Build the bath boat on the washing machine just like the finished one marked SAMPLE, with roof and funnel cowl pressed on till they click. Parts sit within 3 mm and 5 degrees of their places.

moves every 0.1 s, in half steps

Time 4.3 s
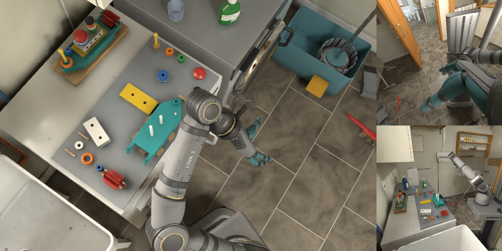C572 R558728313567565537523530407081t513490603i518589604m503590605e501734257

R502500501
B501497505
B502488518
B504476535
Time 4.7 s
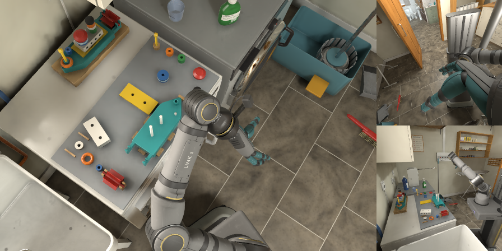C572 R557728314566565539526530408081t513490603i518589604m503590605e501734257

B507465551
B509458563
B510453571
B511452573
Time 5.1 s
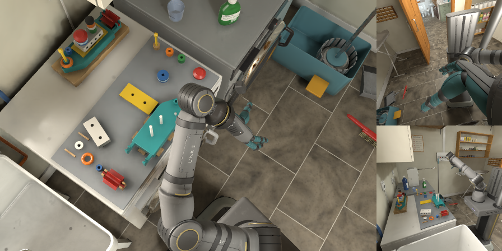C572 R554728325558565550541530414081t513490603i518589604m503590605e508734259

B510454569
B509461560
B506470546
B504481528
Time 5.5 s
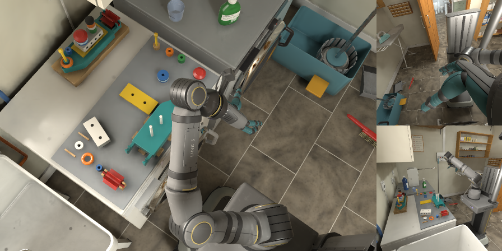C572 R550728334549565558554530421081t513490603i518589604m503590605e515734262

hold
hold
hold
R500496500 B500500500
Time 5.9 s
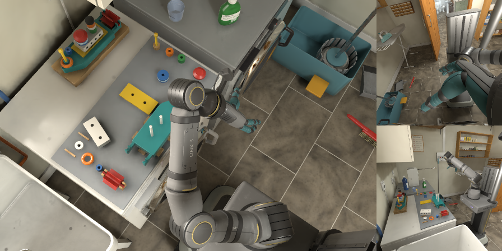C572 R549728334549565559555530422081t513490603i518589604m503590605e515734262

R502486503e500486500
R501466502e500468500
R501448502e501450502
R501436502e502440503
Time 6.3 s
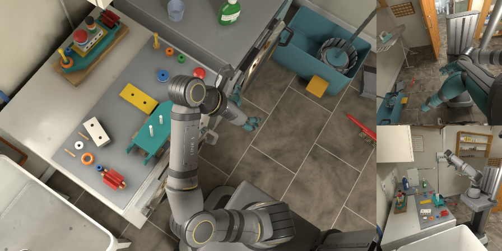C572 R549723334549565558555530422081t513490603i518589604m503590605e516731262

R500434503e502438503
R500440503e500442500
R500456503e498452497
hold
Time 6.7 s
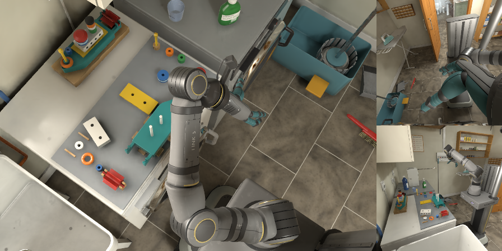C572 R549714335549565558555530422081t513490603i518589604m503590605e516722263

hold
R500498500
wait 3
E498499
E482495
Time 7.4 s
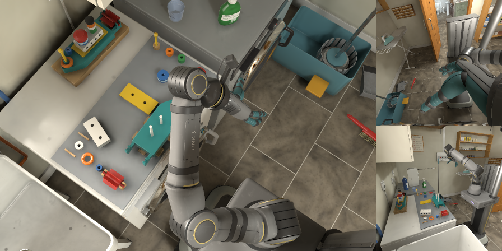C572 R549713334549565559555530422081t513490603i518589604m503590605e516720262

E454488
E426481
E413478
E424481
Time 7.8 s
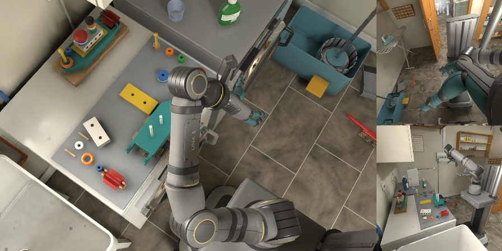C572 R549713334549565559555530422081t513490603i518589604m503590605e516720262

hold
hold
hold
hold
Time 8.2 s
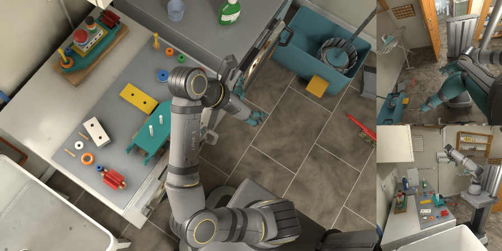C572 R549713334549565559555530422081t513490603i518589604m503590605e516720262

hold
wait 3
Ri499500500m500489500
Ri497500500m500467492
Ri496500500m501452473
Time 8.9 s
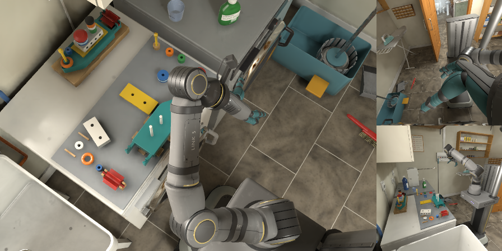C572 R549713334549565559555530422076t513490603i516589604m503567602e516720262

Ri496500500m502460461
Rm502480466
hold
hold
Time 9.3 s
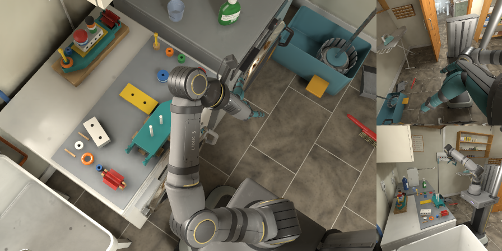C572 R549713334549565559555530422060t513490603i513588604m505537564e516720262

hold
R501500503
R501504510497496498500
R501512524490492496500
R498524544482482491500e504492517
R496540566471472486500e506488525
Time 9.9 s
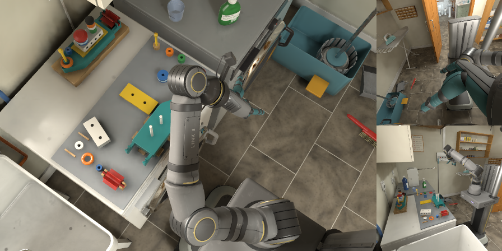C572 R549715337548566558558526422060t513490603i513588604m505537563e516720263

R490558586461460483500e509486531
R485576602452448482500e510484540
R474594612445436482500e514482542
R460608616441424484500e517480544
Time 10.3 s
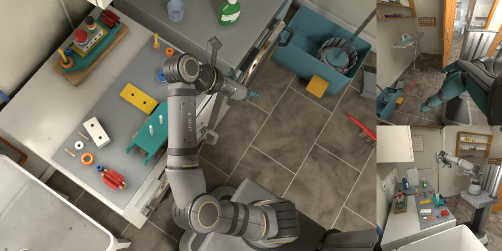C572 R547725351542575552576503435060t513490603i513588604m505537563e517717269

R437622614438414487500e522478544
R415630607438404489500e524476544
R392632592439398495500e526474540
R369628573443392500500e529472537
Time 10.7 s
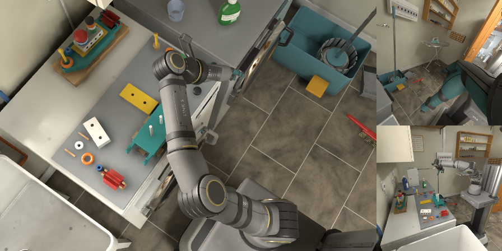C572 R536745368525588540596481480060t513490603i513588604m505537563e520714277

R348614553449390506500e532472532
R333594532459390509500e533472526
R327570511467394515500e532472520
R329546494476400516500e531472515
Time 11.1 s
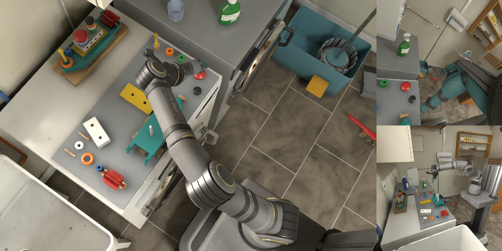C572 R512762374504597524591486539060t513490603i513588604m505537563e525711282

R341526482482410517500e530474512
R359508477489422517500e527478510
R383496476493438515500e522482507
R412492478497454512500e517486503
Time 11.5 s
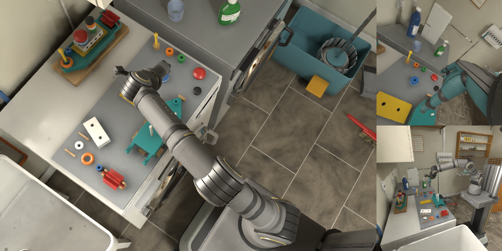C572 R488765371488598514566497575060t513490603i513588604m505537563e529708284

R446492485497470508500
R472494492
hold
hold
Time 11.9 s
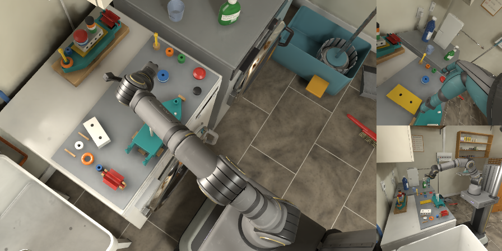C572 R481764369483598511556500583060t513490603i513588604m505537563e530707284

hold
hold
R494514498t500503501i500496501
R490534496t500504501i500495501
R489570495t500504501i500495500
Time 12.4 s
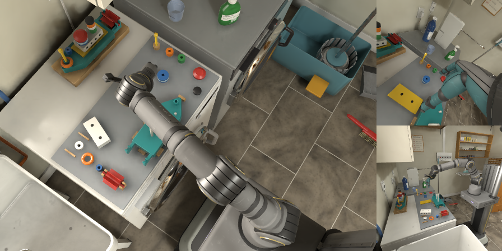C572 R480766369483598511556500583056t513492604i513582606m505537563e529707284

R492604495t500505500i500498499
R495628497502498501500t500505501i500501500m500500499
R497640498t500517502i500490501m500500498
R498638499t500502500i500503498m499500500
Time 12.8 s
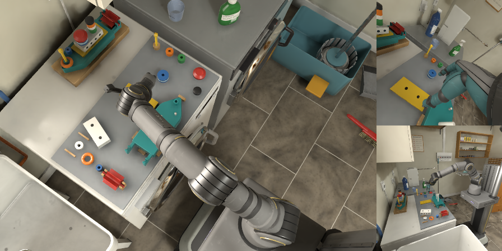C572 R479783368483598512555500583045t513499605i513577607m505537562e525712284

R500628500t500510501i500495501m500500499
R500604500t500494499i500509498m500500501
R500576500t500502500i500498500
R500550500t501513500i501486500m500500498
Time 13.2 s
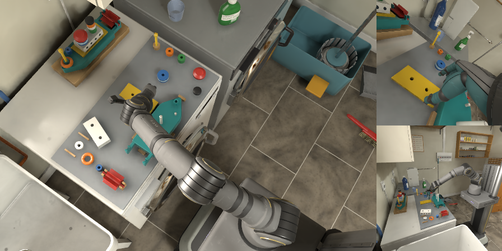C572 R479801368483598512555500583042t513502606i513577607m505537562e519719286

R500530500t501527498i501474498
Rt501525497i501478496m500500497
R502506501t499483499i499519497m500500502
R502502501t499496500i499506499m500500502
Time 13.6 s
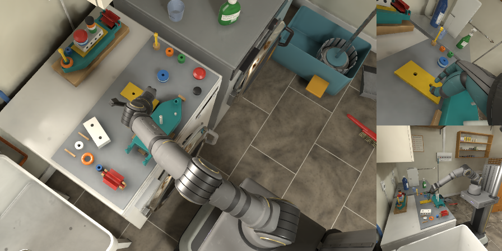C572 R479805368482598512555500583011t514523605i513556606m505537560e518721286

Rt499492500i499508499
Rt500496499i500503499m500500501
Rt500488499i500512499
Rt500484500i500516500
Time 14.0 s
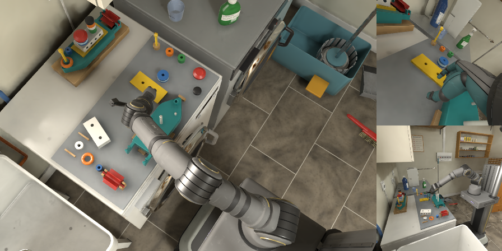C572 R479805368482598512555500583030t513510605i513569606m505537562e518721286

hold
hold
R506486509502504504500t500500499i500499500
R513476517505510508500
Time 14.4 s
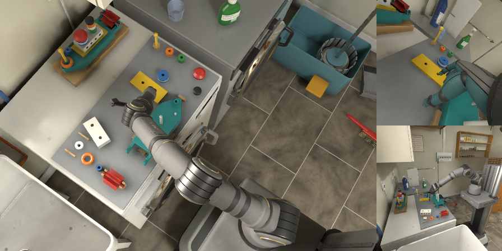C572 R479805368482598512555500583047t513499605i513580606m505537562e518721286

R526476533510518514500
R537488547513526517500
R539502551516528520500
R535514546514528519500
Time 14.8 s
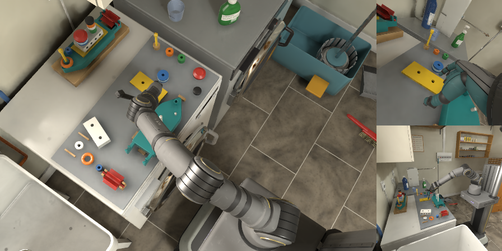C572 R483802374476595520564500576044t513501604i513578606m505537562e519721286

R525516532512520515500
R516516520508514510500
hold
hold
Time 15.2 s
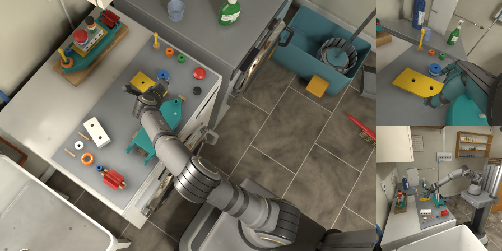C572 R486805378473592528571500570044t513501604i513578606m505537562e517723287

hold
hold
R497486505497498498500i500501500
R492476509494494494500
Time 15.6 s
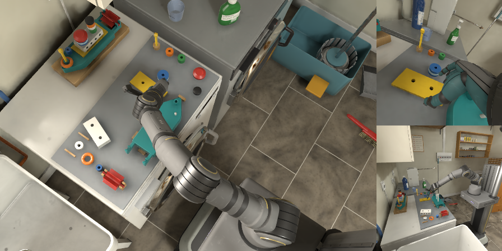C572 R486804379473592527571500570044t513501604i513578606m505537562e517723287

R478476519489490488500
R468488527485486483500
R466502531482482479500
R472512530482482479500
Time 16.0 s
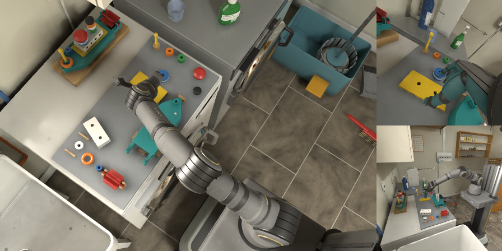C572 R482802382480596518566500575045t513501604i513579606m505537562e518726293

R481516519
R490516512491492492500
hold
R499504502498498499500
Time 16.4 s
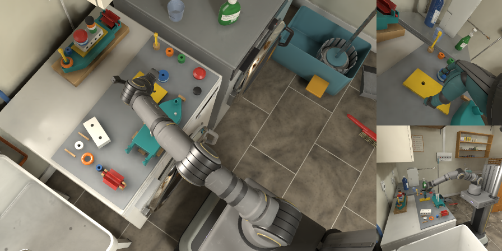C572 R480805384484598512562500578045t513501604i513579606m505537562e519731298

hold
R500500500
hold
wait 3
R494512506
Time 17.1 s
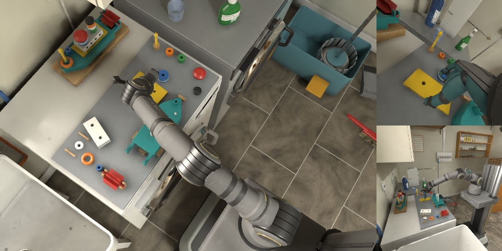C572 R480805384484598513562500578045t513501604i513579606m505537562e519731298

R488524511
R486534510
R490536508502498501500
R495528504
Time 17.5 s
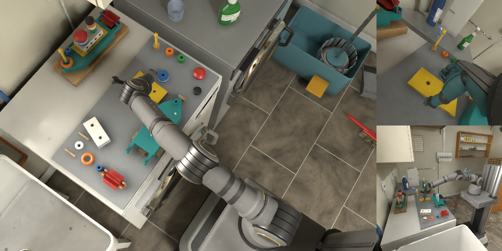C572 R478809385484598513562500578045t513501604i513579606m505537562e518736300

hold
R499506502500500500500
hold
hold
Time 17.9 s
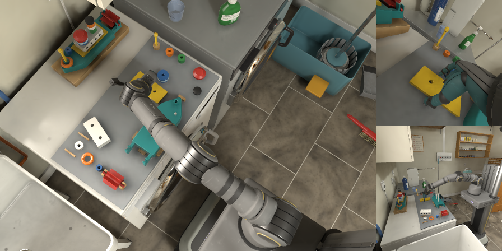C572 R478811386484598513562500579045t513501604i513579606m505537562e518737300

hold
R502502501
hold
R500504500
R500502500
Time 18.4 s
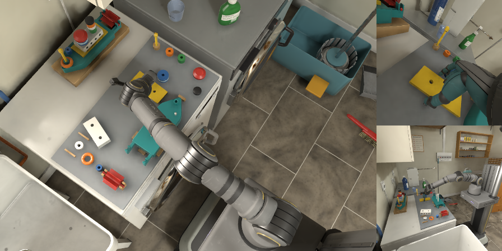C572 R478811386484598513562500579045t513501604i513579606m505537562e518738300

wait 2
R500502500
Rt500500501
R500504500
hold
R500504500
Rt500499500
hold
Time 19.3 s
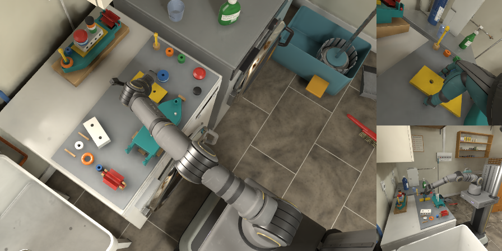C572 R478812386483598513562500579044t513501605i513579606m505537562e518738301

hold
R500502500t500502500i500496500
hold
R500500500i500496500
Rt500503500i500496500
Ri500496500
Ri500496500
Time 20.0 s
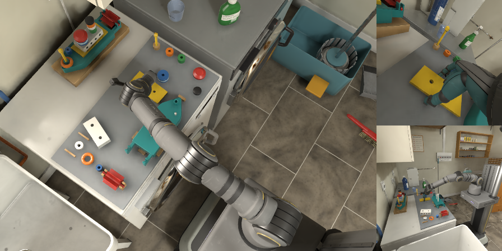C572 R478811386483598513562500579040t513502605i513573606m505537562e518738300

Rt500503500i500496500
Ri500496500
Rt500503500i500496500
Rt500503500i500496500
Rt500501500i500499500
Rt500505500i501495499m500500499
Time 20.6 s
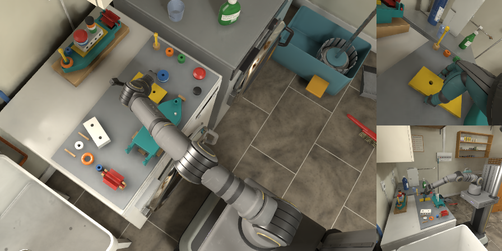C572 R478811386484598513562500579038t513503605i513570606m505537562e518738300

Rt500509500i501491499m500500497
hold
Rt500512500i500491500m500500497
Rm500500497
Ri500491499
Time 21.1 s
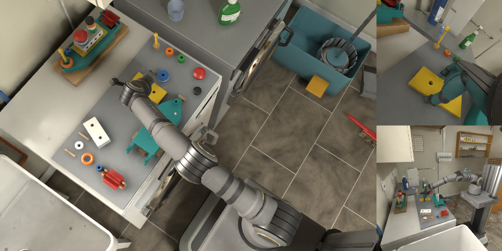C572 R478811386484598513562500579036t513504605i513568605m505537558e518738300

Rm500500497
hold
R502498501
R502482497500494500500t500511500m500500498
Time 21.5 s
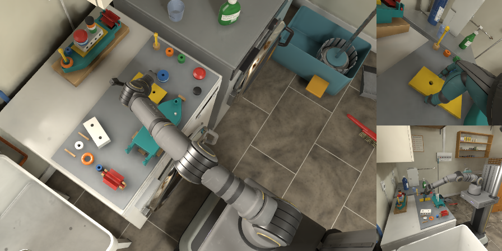C572 R478811386484598513562500579036t513504605i512568605m505537555e518738300

R503462495500486500500
R503442488501474498500
R506432480501462498500m500501498
R506428475499454497500
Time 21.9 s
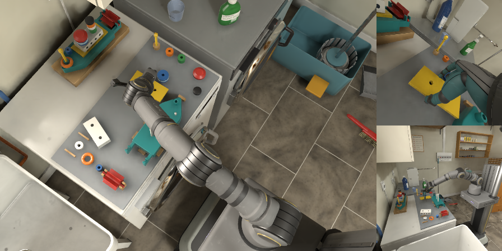C572 R478803384483598511550499586036t513504605i512568605m505537553e519730298

R507428474499450497500
R507430474499448497500
R507430474499448497500
R508430472499448497500
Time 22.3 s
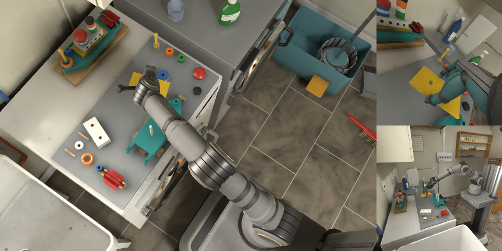C572 R479793379482598506525499597036t513504605i512568605m505538552e525716293

R508432472499448497500
R508438472499448497500
R508444472499450497500
R507450471499450497500
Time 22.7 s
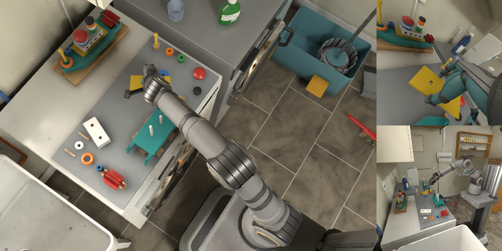C572 R480783375482598501497499600036t513504605i512568605m505538552e535706292

R508454469500450500500
R508456460500450500500
R512458451500450500500
R514466440499450497500
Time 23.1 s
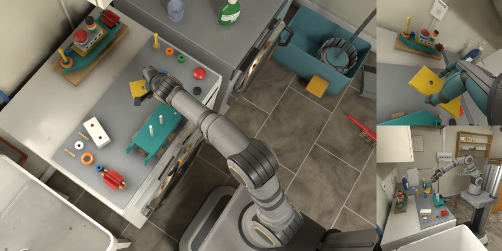C572 R482777368483598497471498596036t513504605i512568605m505538552e545700292

R514476433499450497500
R515488427499448497500
R518496424499448497500
R517500425499448497500
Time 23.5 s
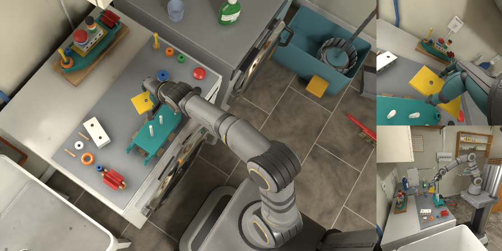C572 R484774357486599493446499584036t513504605i512568605m505538552e555695289

R515500427499448497500
R513502430499448497500
R514502433499450497500
R512508439498454499500
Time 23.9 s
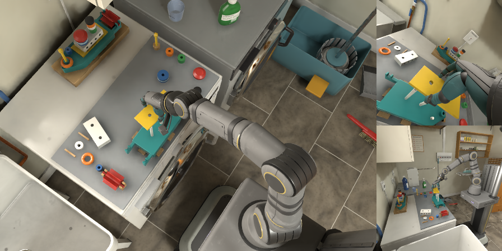C572 R487775346490599490425499567036t513504605i512568605m505538552e562693287

R510514450498462499500
R506518468e517502511
R503518483498486499500
hold
